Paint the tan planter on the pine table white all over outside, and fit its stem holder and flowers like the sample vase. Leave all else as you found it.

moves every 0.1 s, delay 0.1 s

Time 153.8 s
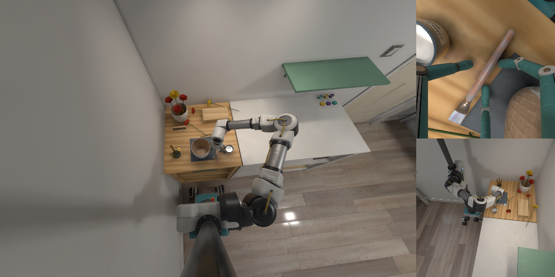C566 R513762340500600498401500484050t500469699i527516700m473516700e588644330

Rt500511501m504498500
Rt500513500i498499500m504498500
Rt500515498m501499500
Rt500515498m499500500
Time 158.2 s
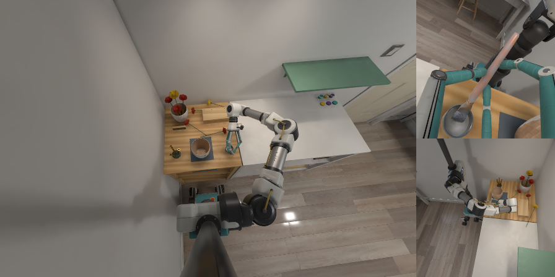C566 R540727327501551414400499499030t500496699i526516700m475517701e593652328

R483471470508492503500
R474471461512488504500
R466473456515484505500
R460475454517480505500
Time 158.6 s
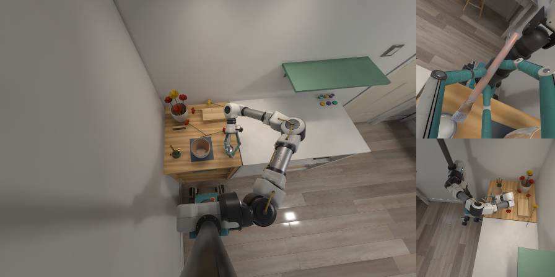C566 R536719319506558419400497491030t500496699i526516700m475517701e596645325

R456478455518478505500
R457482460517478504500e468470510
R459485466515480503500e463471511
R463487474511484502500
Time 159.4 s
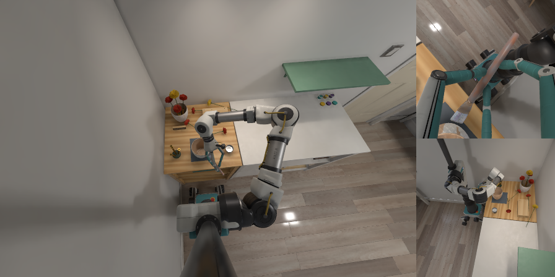C565 R512710299529581450414499450030t500496699i526516700m475517701e577627331

hold
hold
hold
R497499504
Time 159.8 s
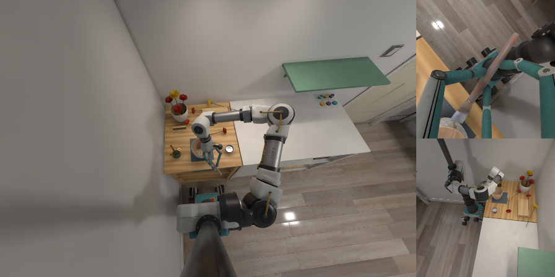C566 R510711300529582451414500449030t500496699i526516700m475517701e574627332

R494499508
R494501508
R496504504501500501500
R499513500502500501500
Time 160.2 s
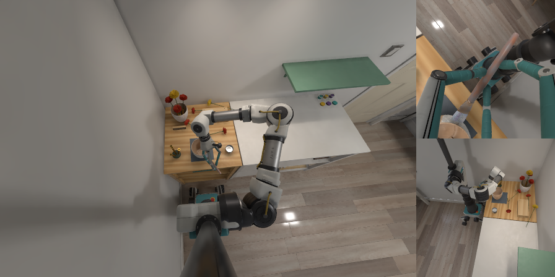C566 R509711302529582451414499449030t500496699i526516700m475517701e573628332

R500521497504500502500
R500527497505500502500
R500530497505500503500
R499531498505500503500
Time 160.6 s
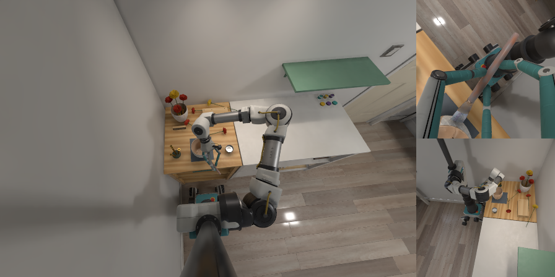C566 R509718302527584453414500449030t500496699i526516700m475517701e573630333

R499533499505500503500
R498533501506500503500
R497533502506500503500
R496533503506500504500
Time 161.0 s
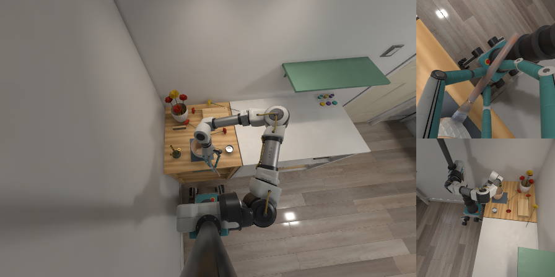C566 R508729302525588458414500449030t500496699i526516700m475517701e574635334

R496533504506500503500
R496533505505500503500
R496530505505500503500e496510503
R496524504504500503500e497509502
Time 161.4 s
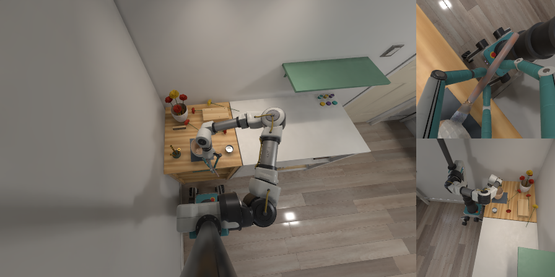C566 R507741304521591464414500449030t500496699i526516700m475517701e573640335

R499516505503498502500
R513508514502486501500
R528502525501472500500
R537500536501462500500
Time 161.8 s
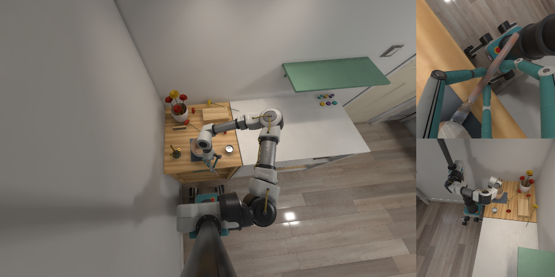C566 R508749307520593468417499445030t500496699i526516700m475517701e572642336

R536499541501460500500
R527499539501465500500
R517497532500472499500
R508490519500483498500
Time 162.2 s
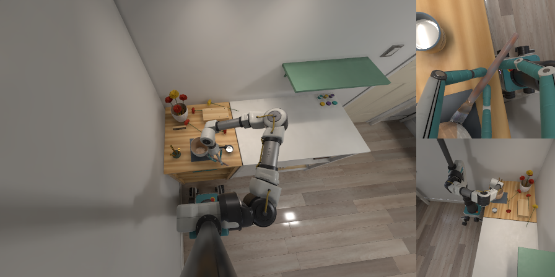C566 R520749321531593480448499414030t500496699i526516700m475517701e576640334

R504481508499492497500
R502473500499498496500
R503468497498500495500e497480496
R502466497498500494500e494481497
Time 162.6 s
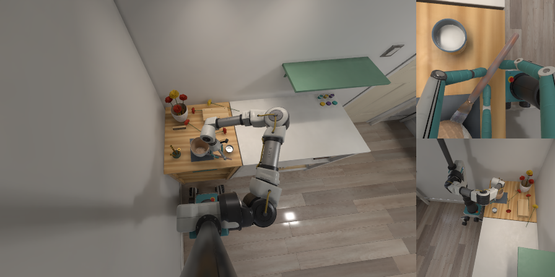C566 R523744327536592484462499408030t500496699i526516700m475517701e576636334

R501464498498500494500e495480496
R499463498498500494500
R499462499497500494500
R497461500497500493500
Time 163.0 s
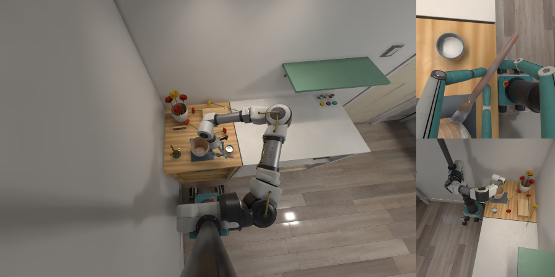C565 R525732326542589482462500408030t500496699i526516700m475517701e574629332

R495460501497500493500
R493461501497500493500
R492461502497500494500
R492462502498500494500
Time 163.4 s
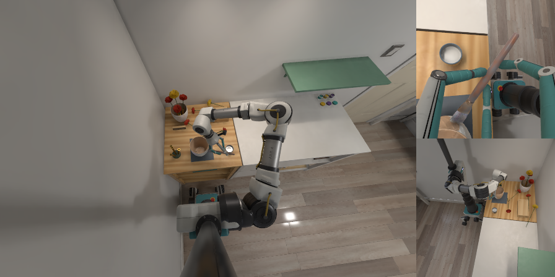C566 R524718326549585479462500408030t500496699i526516700m475517701e570623331

R493463501498500494500
R496466499498500494500
R500470498498500495500
R501480498
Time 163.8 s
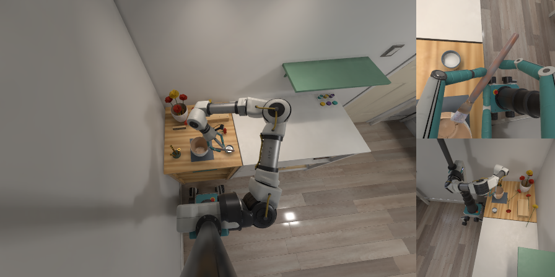C566 R522705327555580477461500408030t500496699i526516700m475517701e566617330

R501489498499500498500
R500496499
hold
hold
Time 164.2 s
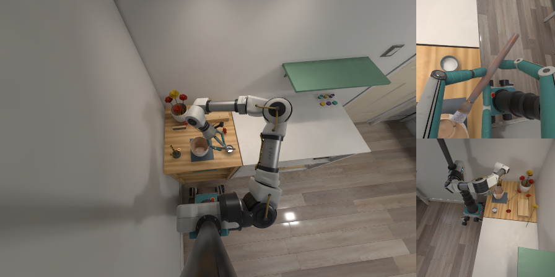C566 R523700327557578476462499408030t500496699i526516700m475517701e565615329

R512505501499501498500
R525511503497503495500e514507501
R540518506495505491500e518513502
R548522508493507488500e517516503
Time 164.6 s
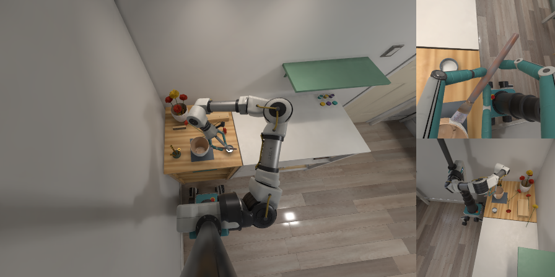C565 R527702327558577474460499408030t500496699i526516700m475517701e567617330

R550525509492508486500e515522505
R549526510492509485500
R546531512493508485500
R540536514494507486500
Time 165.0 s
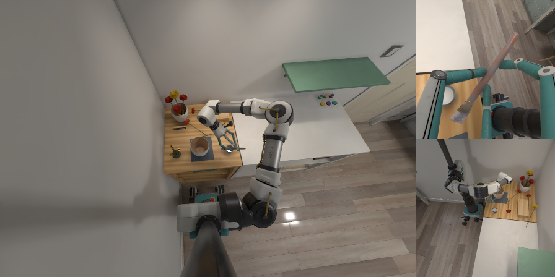C566 R544710330566565462452497412030t500496699i526516700m475517701e572623331

R525539514495504489500
R509538513497503493500
R495533511
R490526508500500499500
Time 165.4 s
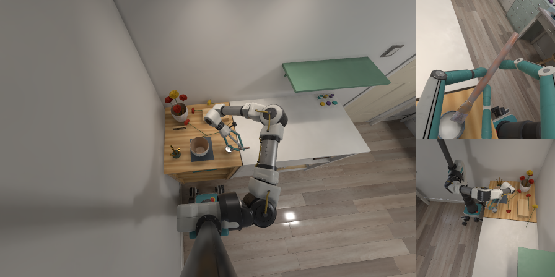C566 R555722334571552453445498416030t500496699i526516700m475517701e569635335

R493512503
R498499499
R503485495501499501500
R504476492501498502500
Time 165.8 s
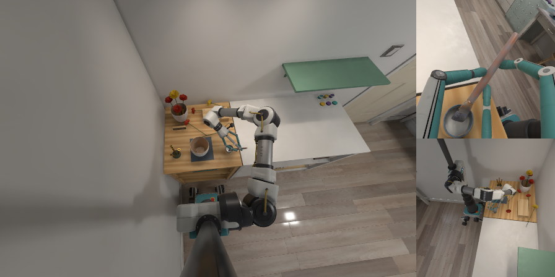C566 R553728336572551452445499416030t500496699i526516700m475517701e566640336

R499470492502494506500
R492468493503490510500
R482468496505484515500
R473470500506479519500
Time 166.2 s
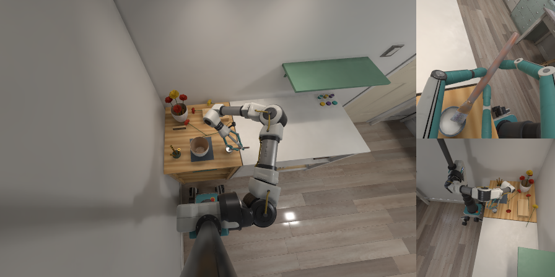C566 R553720335571556458450497413030t500496699i526516700m475517701e571632334

R465474504507476520500
R461479507507475519500e503473489
R461484507506478516500
R463488507505482512500
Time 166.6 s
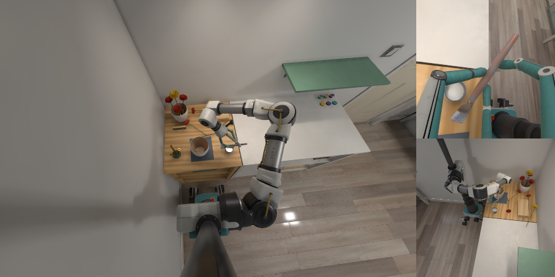C566 R542712338564574481476496403030t500497699i526516700m475517701e574621330

R468495505503488508500
R474501503502493504500
R484503501501497502500
hold
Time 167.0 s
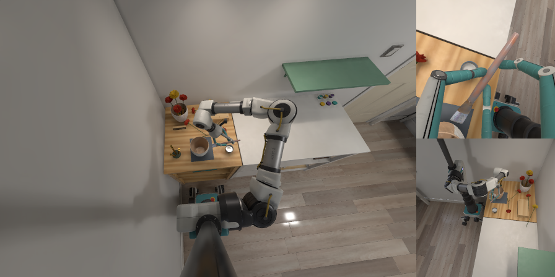C565 R531711341558582495494499400030t500497699i526516700m475517701e570618330

hold
hold
R493499499
R488500499
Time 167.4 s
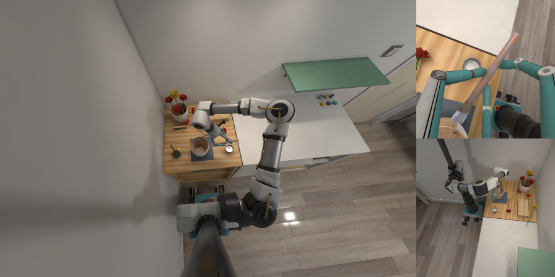C566 R529711341557582496495499400030t500497699i526516700m475517701e569618330

R488501499
R493505500500500501500
R499512499501500503500
R502520499501500504500
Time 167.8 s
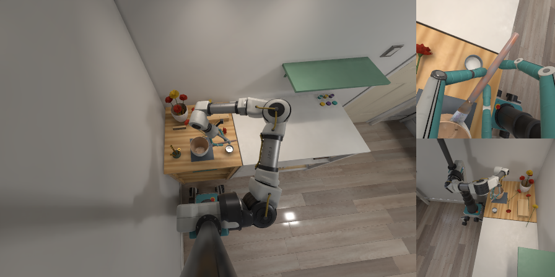C566 R526712341557582496494499400030t500497699i526516700m475517701e566619331

R502527498501500505500
R501530499500500505500
R500532499500500506500
R499533499500500506500
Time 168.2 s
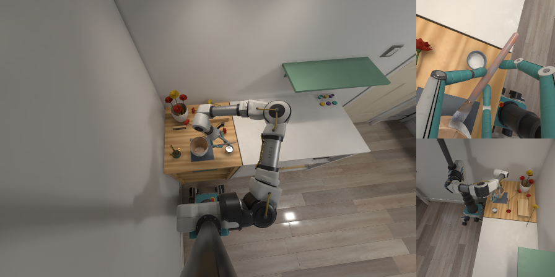C566 R527721341552585497494500400030t500496699i526516700m475517701e569623332

R497533499501500507500e508517503
R496533499501500506500
R494533499501500506500
R493533499501500506500
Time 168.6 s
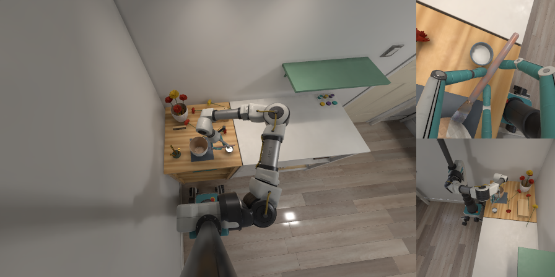C566 R526733341546589497494500400030t500496699i526516700m475517701e571629333

R492532500501500506500
R491530499501500506500
R493523499500499505500
R495515501500498504500
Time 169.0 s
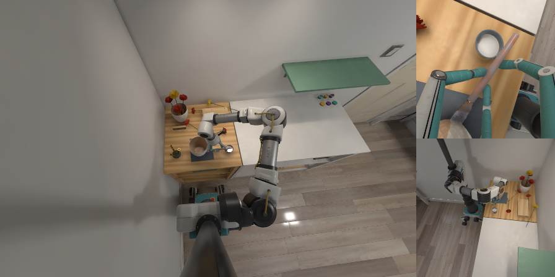C566 R523745341540592498494500400030t500496699i526516700m475517701e572636335

R497508509500493502500
R498503518501487501500
R497500525501481500500
R495498527501480500500
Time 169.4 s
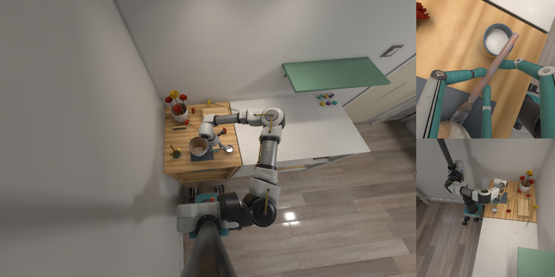C566 R522749344537593500501499400030t500497699i526516700m475517701e572639335

R494498522500482500500
R493497516500486500500
R496490510501492498500
R499482505501496497500
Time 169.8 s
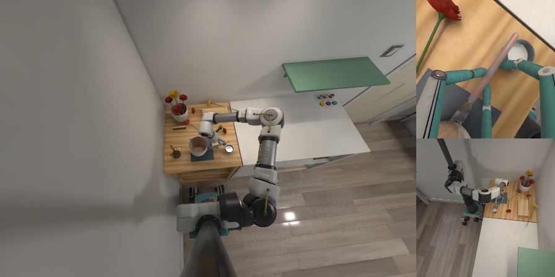C566 R520749353536593508523499403030t500497699i526516700m475517701e571638335

R502473501502499496500e496483497
R503468499501500495500e496479496
R503465499502500494500
R501464499501500494500
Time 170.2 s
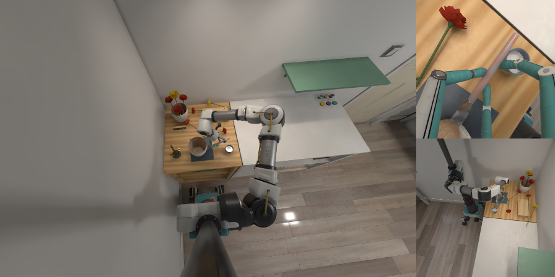C566 R521741355540591511526500403030t500497699i526516700m475517701e569633335

R499463499501500494500
R498462499501501494500
R497461498502501493500
R495460498502500493500
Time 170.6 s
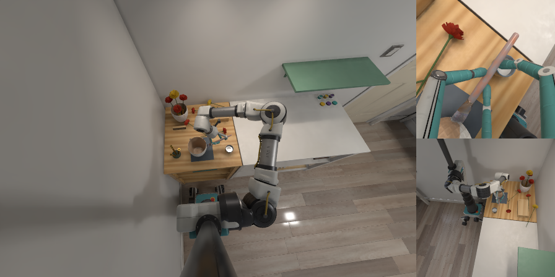C566 R522729355546588512526500403030t500497699i526516700m475517701e567626333

R493460497502500493500
R492461497502500493500
R492462497501500493500
R493464497501500493500
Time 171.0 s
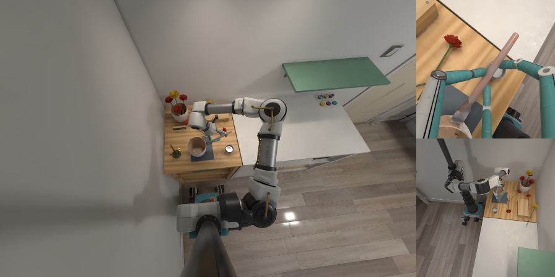C566 R520715355553584514526500403030t500497699i526516700m475517701e562619331

R496466498501500494500
R500470499502500495500e493484493
R501479499e497487494
R501489499
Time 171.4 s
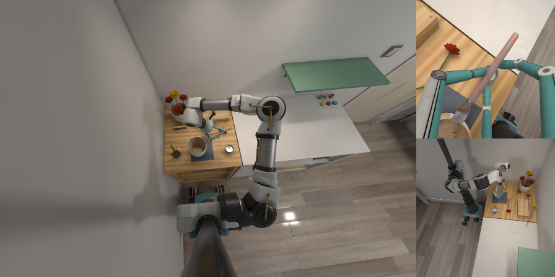C566 R520704355559580515526500403030t500497698i526516700m475517701e559613329

R500496499500500499500
hold
hold
R512505501501496498500
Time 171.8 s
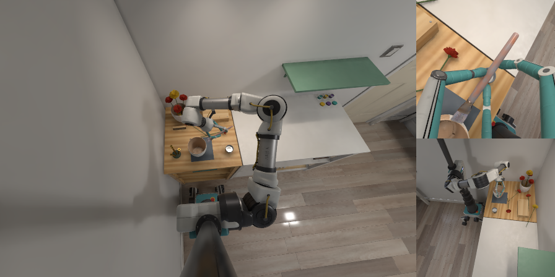C566 R520701355560578516526499403030t500497698i526516700m475517701e558611328

R526512503503491496500
R541519505506484493500
R548522506508478490500
R549523506509474487500
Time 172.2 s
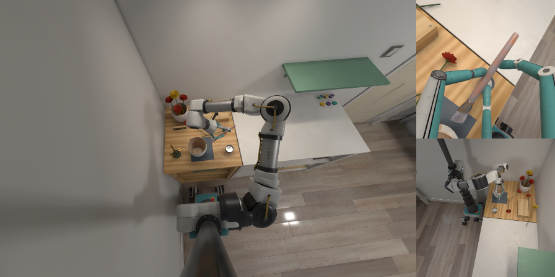C566 R528704356561575523534501406030t500497698i526516700m475517701e563611328

R546525504509473485500
R542529500509475485500
R536534495508478485500e494511507
R522537490506483489500e484520513
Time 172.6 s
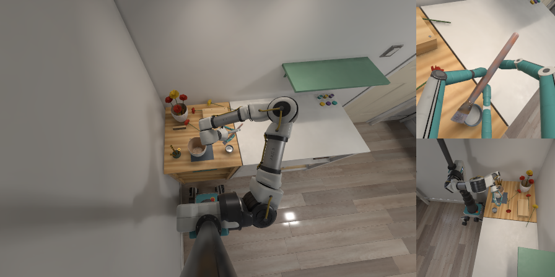C565 R544713361561561550562503421030t500497698i526516700m475517701e568611327

R508538487504489492500
R497534486502494496500
R492528487
R494514492
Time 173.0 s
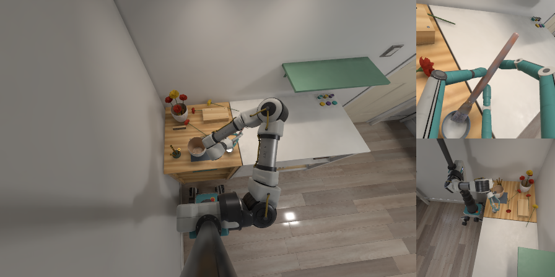C565 R549725358558551563574499433030t500497698i526516700m475517701e561619332

R498501497
R502488503
R502480507499501501500
R497474511498502502500
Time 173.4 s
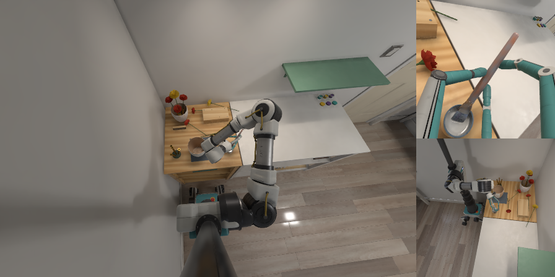C566 R549728357558551564574499433030t500497698i526516700m475517701e559622333

R491470514496503505500
R481470517494505508500
R472471519492507511500
R463475519490510513500
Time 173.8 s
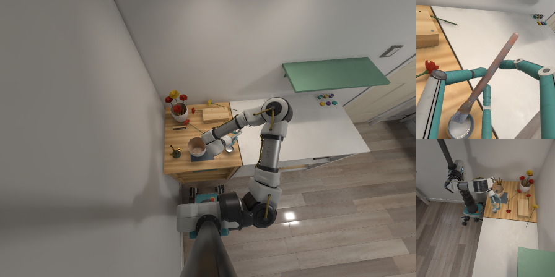C565 R547719361557556559572500431030t500497698i526516700m475517701e566614329

R457478519488511514500e505495496
R455481516488511514500
R456484513489510513500
R459488509491508511500
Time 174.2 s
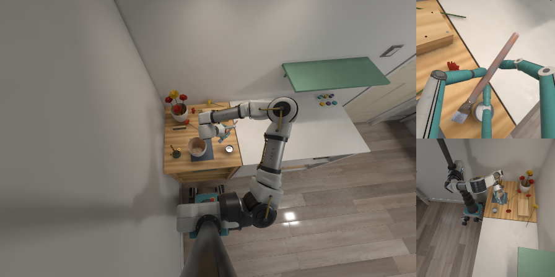C566 R533712367554572544562501422030t500497698i526516700m475517701e568611327

R464492506493506508500
R470498502496504505500
R477502498498503503500
R485503497
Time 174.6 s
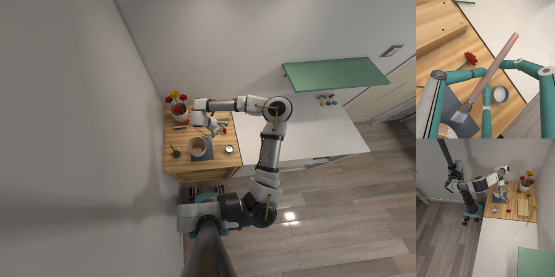C566 R520710369549581532555499417030t500497698i526516700m475517701e563614329

R493502497
hold
hold
hold
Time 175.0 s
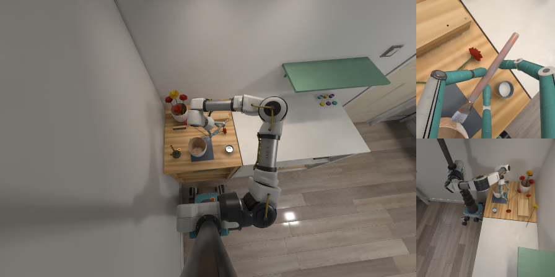C566 R517711368548582531554500416030t500497698i526516700m475517701e561615330

R495499496
R490499493
R490501493
R494504495499500501500
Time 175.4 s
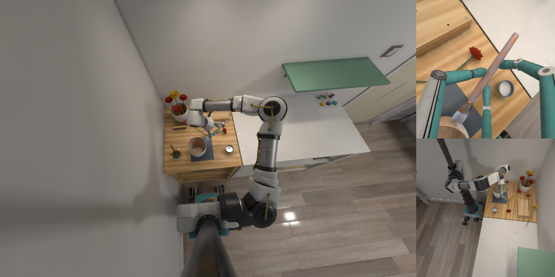C566 R516712367548582531554500416030t500497698i526516700m475517701e560615330

R499512499498500502500
R501520500498500504500
R501527501498500504500
R501530500497500505500e507518506
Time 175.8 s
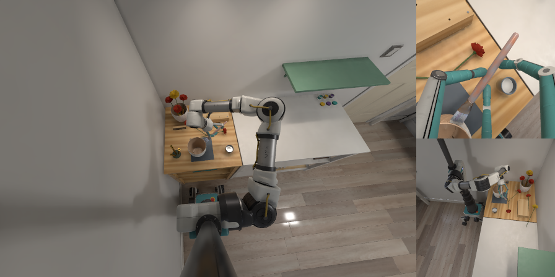C565 R515715367546584529554499416030t500497698i526516700m475517701e560617331

R500532499497500505500e508519506
R499533498497500505500e507519506
R498533498497500505500
R496533497497500505500
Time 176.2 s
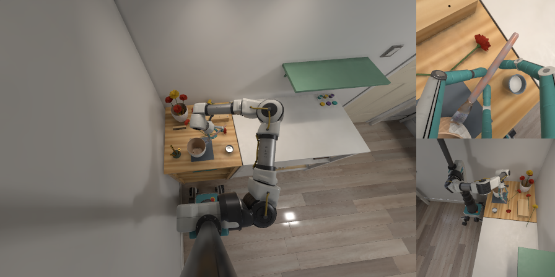C566 R515727366542587526554499416030t500497698i526516700m475517701e562623333

R495533496497500505500
R494533495497499505500
R493532495497499505500
R493530495497500505500
